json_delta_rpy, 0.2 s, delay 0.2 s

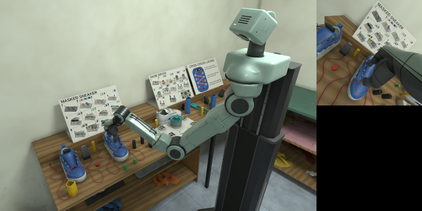R 411 -599 161, -1 -4 -100, 1 -100 4, 29, tips 19 23 149, 19 89 150, 8 52 90, -13 49 80. Base. Camera 837 419 952, -54 -70 -47, -79 62 -1

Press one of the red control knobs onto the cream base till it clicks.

{"arm": {"position": {"x": 40.5, "y": -2.4, "z": -23.7}, "rotation": {"roll": -0.2, "pitch": -0.4, "yaw": 4.9}}}
